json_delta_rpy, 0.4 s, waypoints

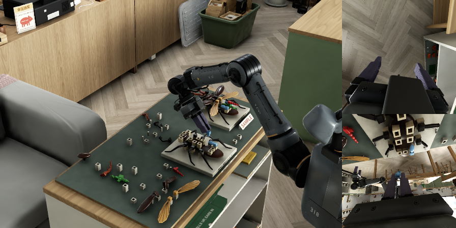R 110 -638 1011, -22 66 -72, -93 -36 -5, 13. L 462 -37 707, 0 0 -100, 0 -100 0, 94. Base. Camera 1135 634 2110, -47 -70 -54, -84 55 2

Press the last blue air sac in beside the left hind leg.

{"right": {"position": {"x": -10.4, "y": 5.0, "z": -49.2}, "rotation": {"roll": 2.8, "pitch": -2.8, "yaw": 2.0}, "grip": 0.00}, "left": {"position": {"x": -0.4, "y": -0.2, "z": -0.3}}, "base": {"forward": 0.0, "left": 0.1, "turn_left": 0.0}}
